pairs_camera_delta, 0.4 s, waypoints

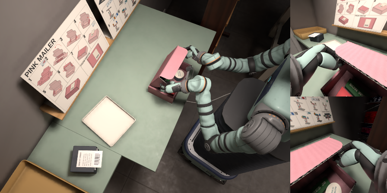R 192 -219 1227, -72 21 66, 8 -92 39, 0, tips 18 37 102, 19 50 105, 3 45 103. L 92 -62 1157, -41 -27 87, 83 -50 24, 0, tips 17 -36 103, 17 -48 106, 3 -44 104. Base. Camera 1178, 1 -40 -92

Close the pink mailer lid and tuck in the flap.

R: position x=+18 y=+22 z=+29 rotation rx=-0.5 ry=-0.5 rz=-1.5 thumb thumb_x=-6 thumb_y=+19 thumb_z=-10 index index_x=-3 index_y=-20 index_z=-8 middle middle_x=+0 middle_y=-2 middle_z=-1 | L: position x=+20 y=+23 z=+27 rotation rx=+0.3 ry=+1.3 rz=+0.6 thumb thumb_x=-2 thumb_y=-23 thumb_z=-12 index index_x=+0 index_y=+23 index_z=-11 middle middle_x=+1 middle_y=+7 middle_z=-4 | base forward=+0 left=+0 turn_left=+0.0
